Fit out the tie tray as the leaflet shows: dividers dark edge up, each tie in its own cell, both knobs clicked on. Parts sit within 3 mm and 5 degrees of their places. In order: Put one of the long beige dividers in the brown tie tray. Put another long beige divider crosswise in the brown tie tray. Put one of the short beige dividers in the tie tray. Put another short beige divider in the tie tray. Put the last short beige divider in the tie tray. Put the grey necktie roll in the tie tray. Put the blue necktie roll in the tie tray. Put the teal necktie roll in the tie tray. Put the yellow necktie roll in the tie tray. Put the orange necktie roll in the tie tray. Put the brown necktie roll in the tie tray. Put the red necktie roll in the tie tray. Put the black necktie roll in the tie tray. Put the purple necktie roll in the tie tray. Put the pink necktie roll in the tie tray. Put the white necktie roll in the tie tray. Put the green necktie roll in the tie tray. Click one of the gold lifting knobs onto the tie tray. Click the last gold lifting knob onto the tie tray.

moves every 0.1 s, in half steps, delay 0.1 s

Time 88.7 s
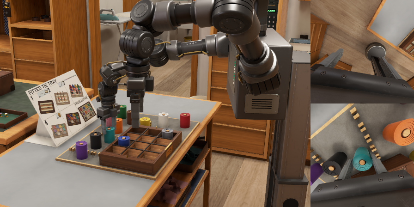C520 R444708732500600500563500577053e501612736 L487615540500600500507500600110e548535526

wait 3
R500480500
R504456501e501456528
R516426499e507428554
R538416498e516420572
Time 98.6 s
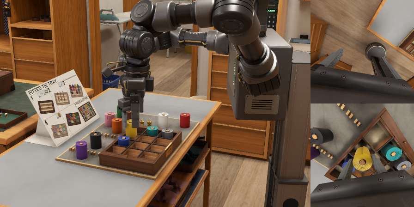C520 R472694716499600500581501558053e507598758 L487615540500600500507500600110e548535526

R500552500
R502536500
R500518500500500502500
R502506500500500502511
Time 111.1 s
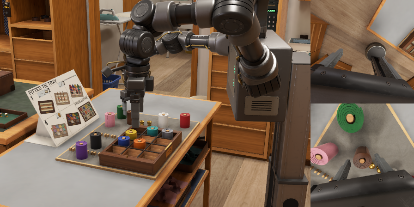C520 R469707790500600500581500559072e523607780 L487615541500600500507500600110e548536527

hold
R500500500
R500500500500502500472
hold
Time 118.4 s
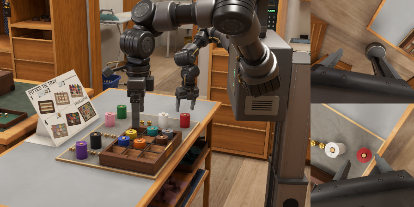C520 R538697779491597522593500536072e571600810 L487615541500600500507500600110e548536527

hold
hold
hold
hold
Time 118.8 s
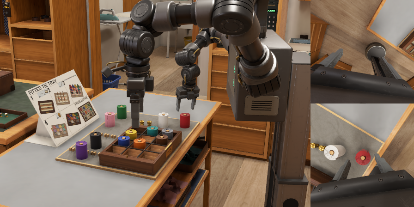C520 R538697780491597522594500535072e572601810 L487615540500600500507500600110e548536527

R500510500
R498522500
R498536500
R498544500
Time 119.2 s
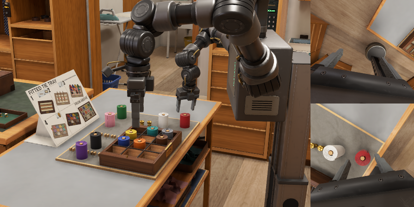C520 R539699780491597522594500535072e572601810 L487615541500600500507500600110e548536527

R500540500e493522495
R502530500e497520496
R502516500e499512496
Re502506498
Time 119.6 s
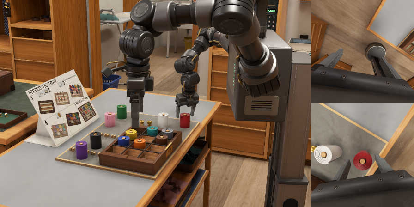C520 R538707780491597522594500535072e570605809 L487615541500600500507500600110e548536527

hold
R500498500500500500472
hold
hold
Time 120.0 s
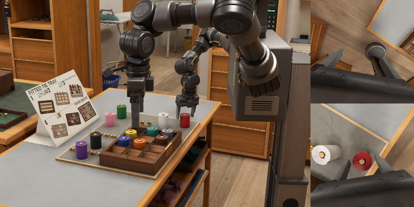C520 R538707780491597522594500535072e570606809 L487615540500600500507500600110e548536527

hold
hold
hold
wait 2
R500482498
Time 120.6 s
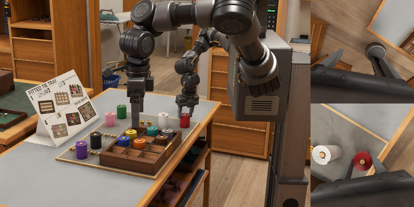C520 R538707780491597522594500535053e570606809 L487615541500600500507500600110e548536527

R500460498
R492428491
R485410480
R464416457e432458481
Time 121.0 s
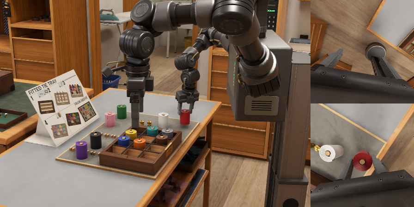C520 R538700779491597522594501535053e571603810 L487615541500600500507500600110e548536527

R447440436e384446461
R430466423e352438438
R427486417e351442420
R427494415e365460411
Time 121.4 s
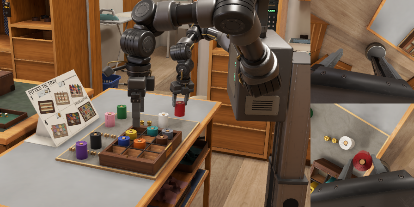C520 R529687768491597522594501535053e552593803 L487615541500600500506500600110e548536527

R428494413e386476412
R430496412e402486413
R430496412
R427496413
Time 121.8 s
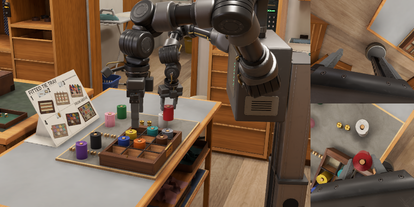C520 R514686751492597523594500535053e527587785 L487615540500600500507500600110e548536527

R427496413
R428498413e436476399
R428496413e444474398
R427494415500500502500e453484404
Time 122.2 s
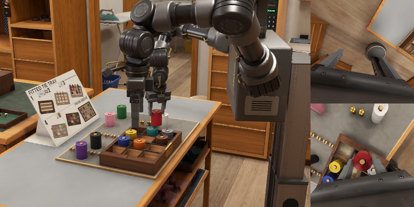C520 R499686733492597523594499535053e513585766 L487615541500600500507500600110e548536527

R428496413
R429496415
R428498413
R427496413
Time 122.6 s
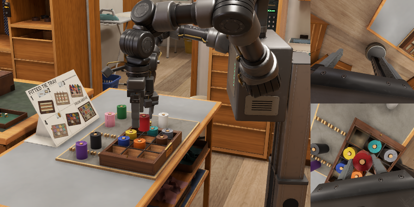C520 R486685717492597523594500535053e504583747 L487615540500600500507500600110e548536527

R428496413
R428496413
R429498415e489512396
R431502418e495514395
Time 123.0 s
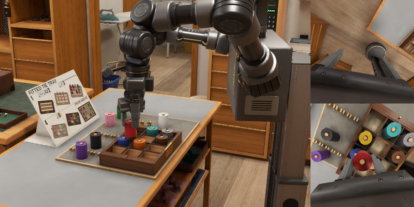C520 R470684697492597523594500535053e500586727 L487615540500600500507500600110e548536527

R439510427
R459524450
R478532477
R493524495
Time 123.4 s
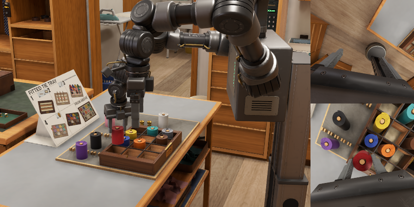C520 R458686682492597523594500535053e499591707 L487615540500600500507500600110e548536527

hold
hold
hold
hold
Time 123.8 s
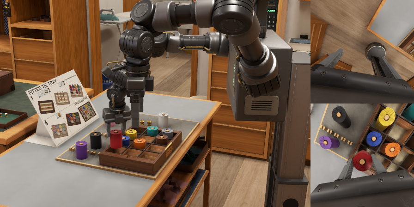C520 R457690682491597523594500535053e499593706 L487615541500600500507500600110e548536527

R500520500
R500542500
R502560500
R500562500
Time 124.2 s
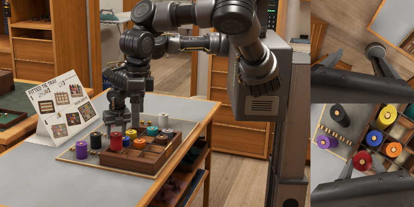C520 R457694682492597523594500535053e499597705 L487615540500600500507500600110e548536527

R500554500
R500536500
R500518500
R500506500500500500512
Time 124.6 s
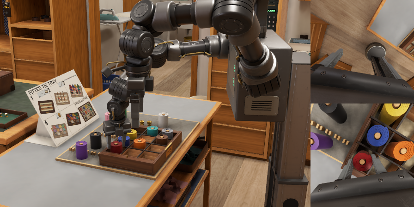C520 R457704682491597523594500535053e500605703 L487615540500600500507500600110e548536527

hold
hold
hold
hold
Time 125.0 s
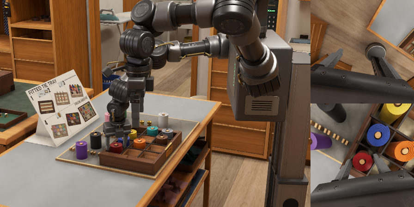C520 R457705682492597523594500535065e500606702 L487615541500600500507500600110e548536527

hold
hold
hold
R500480502
R498460502
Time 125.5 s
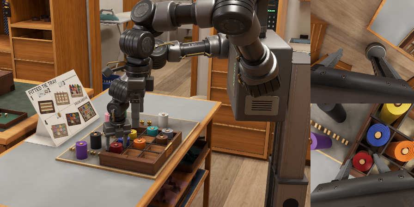C520 R457705681492597523594500535065e500606702 L487615540500600500507500600110e548536527

R490444514500494500500
R480446528500488500507
R459464556500478500500
R442492577500468500500
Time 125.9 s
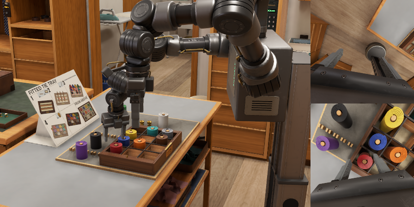C520 R454694685490597522591500541065e499598706 L487615540500600500507500600110e548536527

R430508593500462500500
R429510593498460500500e497522555
R430508591500460500500e500534547
R433508586500462500500e501542532
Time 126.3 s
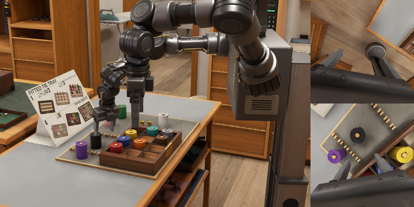C520 R440695703485597518578500563072e498599716 L487615541500600500506500600110e548536526

R447508568500468502500e500538522
R461502547500478502500e501524508
R482502523e500514500
Re500506498
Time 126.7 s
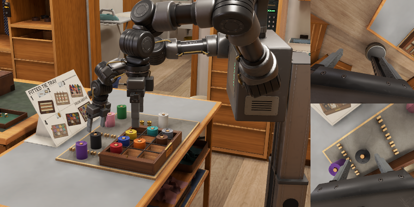C520 R430697716482597515564500577072e499606720 L487615541500600500507500600110e548536527

R500500500
hold
hold
hold
R500510500
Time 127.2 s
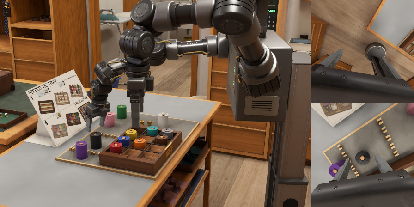C520 R430697716481597515564500577072e499607720 L487615540500600500507500600110e548536527

R500522498
R500536498
R500542500
R500542500
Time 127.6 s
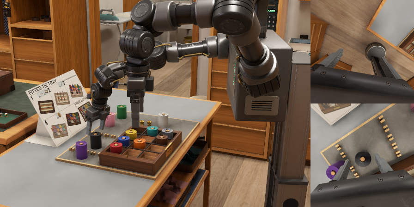C520 R430700716481597515564500577072e499610718 L487615541500600500507500600110e548536527

R500532500
R500516500
R500506500
hold
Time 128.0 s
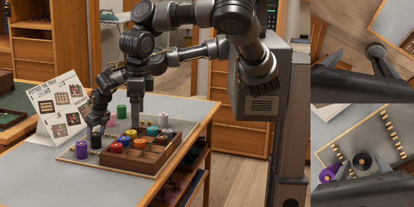C520 R430707716481597515564500577072e500616714 L487615540500600500507500600110e548536527

R500500500500500500472
hold
hold
hold
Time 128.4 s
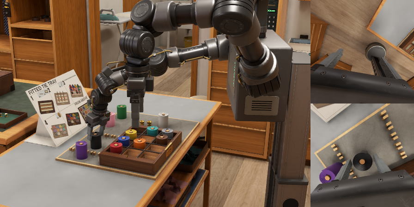C520 R430707716481597515564500577058e500617714 L487615540500600500507500600110e548536527

hold
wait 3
R500480502
R502458500
R506426497
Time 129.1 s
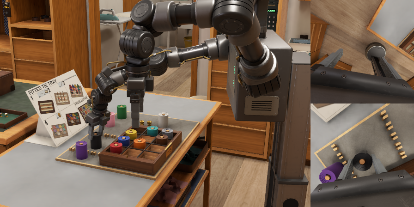C520 R430706716481597515564500577053e500616715 L487615540500600500507500600110e548536527

R518408489
R536404474
R559420455
R576450443
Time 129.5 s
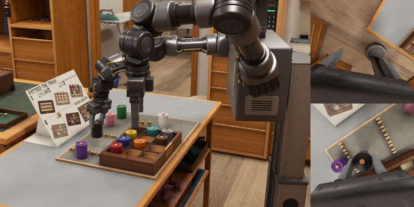C520 R433690713481597515564500577053e499600725 L487615541500600500507500600110e548536527

R586476435
R592494430e504478511
R592500430e501480496
R590502430e498480476
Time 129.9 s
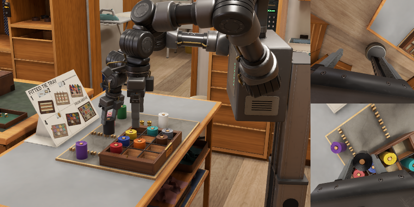C520 R449683701480597515563501577053e500592732 L487615541500600500507500600110e548536527

R593500427e498474466
R593502427e498470454
R594504429e499476445
R592502430e498486441
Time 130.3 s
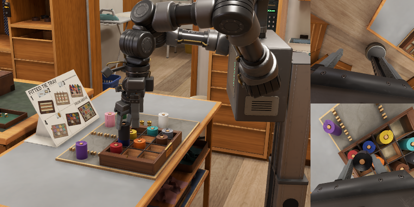C520 R465683689481597515563501577053e499587726 L487615541500600500507500600110e548536527

R592504432e501484435
R586506433e503488424
R577516440e503504433
R552526461e501520455
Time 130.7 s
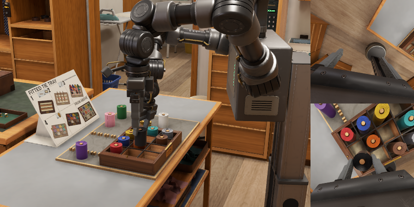C520 R486684673481597515564500577053e500584712 L487615541500600500507500600110e548536527

R527534481e499528472
R509526494
hold
hold
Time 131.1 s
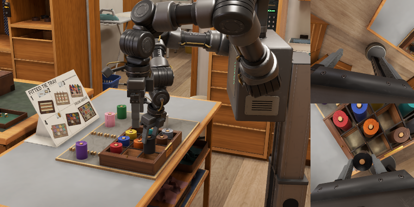C520 R493690667481597516564500577053e500588705 L487615540500600500507500600110e548536527

hold
hold
hold
R500520500
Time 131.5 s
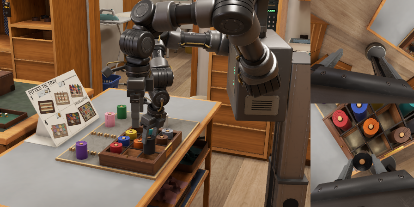C520 R493690667481597515564500577053e500588705 L487615540500600500507500600110e548536527

R498542500
R500560500
R500562500
R502552500
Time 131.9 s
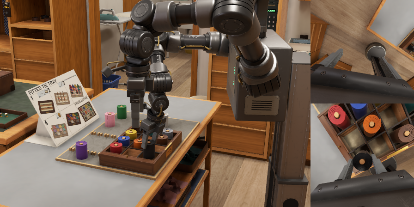C520 R493697667482597516564500577053e499594704 L487615541500600500507500600110e548536527

R500536500
R500516500
R500506502500500500512
hold
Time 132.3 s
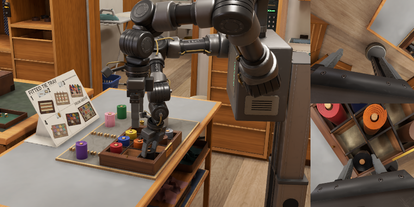C520 R493705667482597515564500577053e499601704 L487615540500600500507500600110e548536527

hold
hold
hold
hold
R500480500
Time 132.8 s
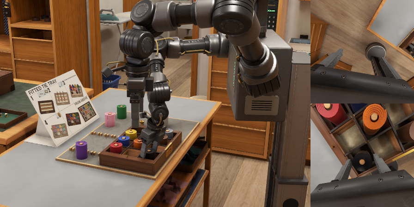C520 R493705667482597515564500577065e499601704 L487615540500600500507500600110e548536527

R500458500
R492444503500496502500
R479444508500492502507e502446510
R446464517503484504500e501460516
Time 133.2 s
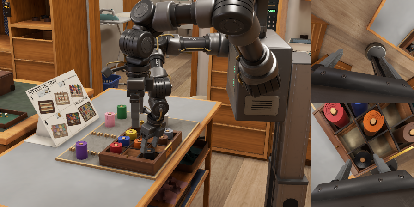C520 R492698667481597515563500578065e499595705 L487615540500600500507500600110e548536527

R413488527505476505500
R394504534505470507500
R386506535504466510500
R386504535504464510500e496516539
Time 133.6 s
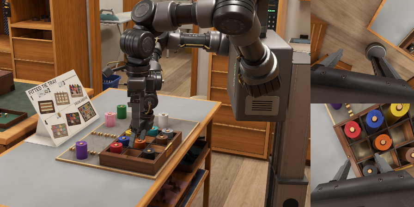C520 R477694672475596515550500586072e499590709 L487615540500600500507500600110e548536527

R384504536504464510500e496524539
R384504534504466510500e499532541
R386504533502466512500e497532531
R386506533502466512500e499538533
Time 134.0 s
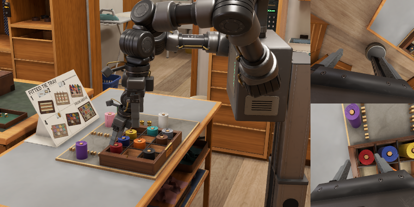C520 R454695678467594510528500596072e498594716 L487615540500600500507500600110e548536527

R386504533500466512500
R386504533500466510500e502538510
R390502531500466510500e504542499
R413504523500474510500
